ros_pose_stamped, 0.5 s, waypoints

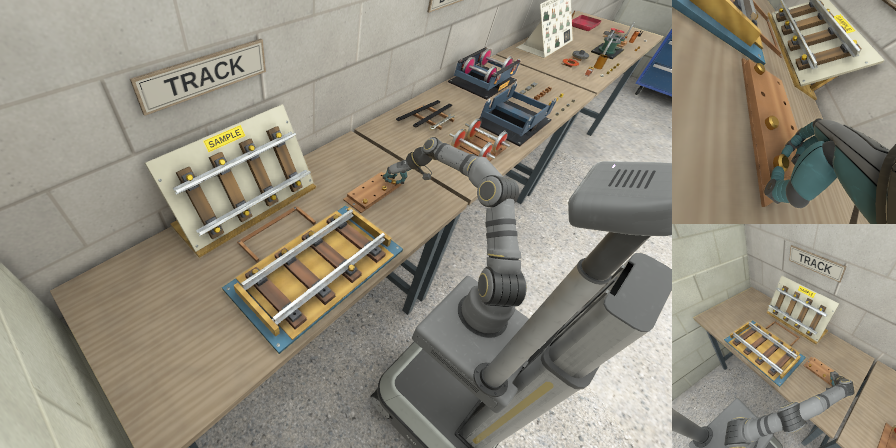R 596 -190 20, 12 -6 -99, 77 64 6, 8, tips 14 23 90, 15 51 91, 6 37 61. Base. Camera -7 750 969, 46 -49 -74, -69 -72 4
pose: {position: {x: 0.5959, y: -0.1896, z: 0.0201}, orientation: {x: 0.424, y: 0.903, z: 0.000, w: 0.068}}
gripper: {position: 0.0080}
thumb: {thumb_x: 0.0144, thumb_y: 0.0232, thumb_z: 0.0898}
index: {index_x: 0.0154, index_y: 0.0510, index_z: 0.0908}
middle: {middle_x: 0.0056, middle_y: 0.0367, middle_z: 0.0609}
base: {forward: 0.0000, left: 0.0000, turn_left: 0.000}

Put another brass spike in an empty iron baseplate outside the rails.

pose: {position: {x: 0.5959, y: -0.1897, z: 0.0324}, orientation: {x: 0.424, y: 0.903, z: 0.000, w: 0.068}}
gripper: {position: 0.0000}
thumb: {thumb_x: 0.0143, thumb_y: 0.0265, thumb_z: 0.0893}
index: {index_x: 0.0153, index_y: 0.0474, index_z: 0.0905}
middle: {middle_x: 0.0057, middle_y: 0.0367, middle_z: 0.0551}
base: {forward: -0.0008, left: 0.0000, turn_left: 0.000}
